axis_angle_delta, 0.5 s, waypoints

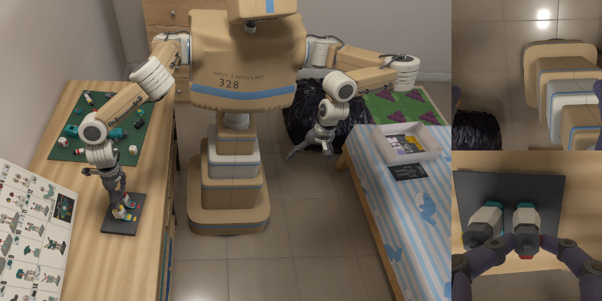R 434 -440 891, -2 0 -100, -99 14 2, 19, tips 0 -17 145, 0 19 146. L 345 220 967, 0 0 -100, 0 -100 0, 126, tips 0 75 146, 0 -74 147. Base. Camera 943 -171 1784, -61 9 -79, 6 100 7

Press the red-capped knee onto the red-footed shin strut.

right position: 0.0 0.1 -1.1; gripper: 0.4; thumb: 0.0 4.0 -2.8; index: 0.0 -5.6 -4.8
left position: 0.0 0.1 0.0
base: 0.0 0.0 0.0
